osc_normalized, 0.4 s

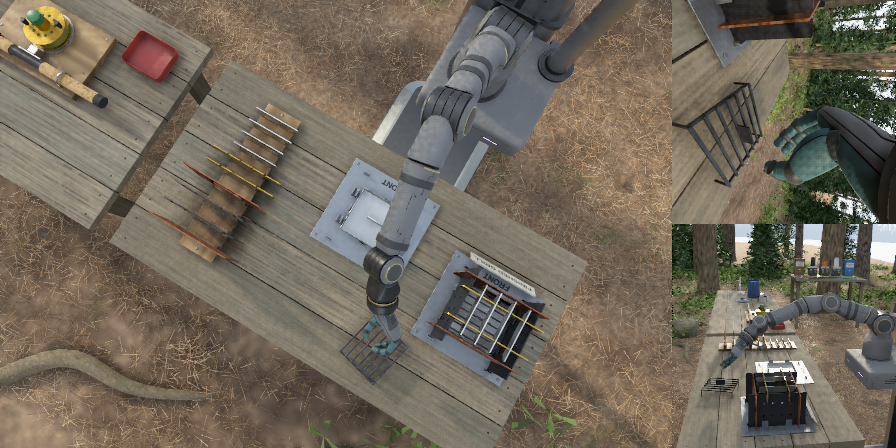R 752 94 909, 65 -18 -74, 29 96 3, 20, tips 13 23 105, 18 56 106, 4 56 105. Base. Camera 694 -36 1919, -12 -7 -99, -51 86 0

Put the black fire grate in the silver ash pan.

[0.035, 0.060, -0.188, -0.026, -0.019, 0.023, 0.50, 0.000, 0.000, 0.000, 0.000, 0.000, 0.000, 0.000, 0.000, 0.000, 0.000, 0.000, 0.000]
